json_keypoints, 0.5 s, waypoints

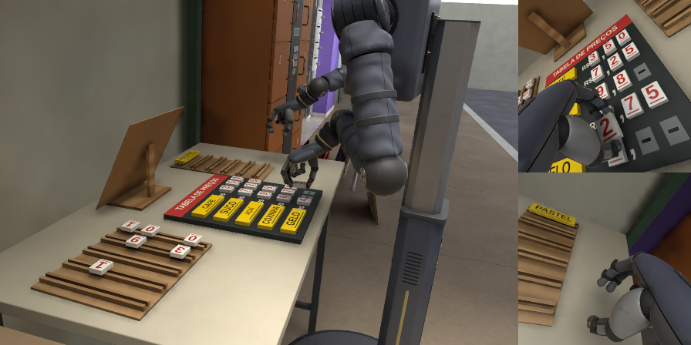R 459 -298 979, 11 21 -97, 99 -9 10, 43, tips 15 18 125, 24 75 126, 6 76 125, -10 40 66, -22 39 59. L 233 46 922, 0 1 -100, -96 -29 0, 34, tips 16 -22 124, 24 -71 125, 6 -71 125, -10 -43 56, -22 -42 51. Base. Camera -164 1169 1344, 40 -86 -32, -89 -44 6
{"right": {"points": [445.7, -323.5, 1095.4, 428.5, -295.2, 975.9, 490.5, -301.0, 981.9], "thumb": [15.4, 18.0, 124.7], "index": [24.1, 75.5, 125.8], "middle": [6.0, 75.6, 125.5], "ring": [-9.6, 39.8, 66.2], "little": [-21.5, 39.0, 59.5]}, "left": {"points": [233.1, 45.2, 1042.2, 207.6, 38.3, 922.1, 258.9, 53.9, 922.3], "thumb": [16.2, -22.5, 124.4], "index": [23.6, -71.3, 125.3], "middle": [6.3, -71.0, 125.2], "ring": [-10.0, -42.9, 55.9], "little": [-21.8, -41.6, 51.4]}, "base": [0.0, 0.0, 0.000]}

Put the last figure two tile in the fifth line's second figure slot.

{"right": {"points": [445.8, -323.4, 1095.2, 428.5, -295.0, 975.7, 490.7, -300.9, 981.8], "thumb": [15.3, 18.0, 124.6], "index": [24.0, 74.7, 125.8], "middle": [6.0, 75.8, 125.4], "ring": [-9.6, 39.9, 66.3], "little": [-21.4, 39.0, 59.5]}, "left": {"points": [218.8, 11.1, 1019.2, 199.0, 7.7, 899.3, 237.5, 14.5, 899.1], "thumb": [16.2, -33.5, 122.4], "index": [22.9, -65.5, 124.2], "middle": [6.3, -65.7, 124.0], "ring": [-10.1, -43.2, 55.7], "little": [-21.8, -41.6, 50.4]}, "base": [-0.1, 0.0, 0.000]}
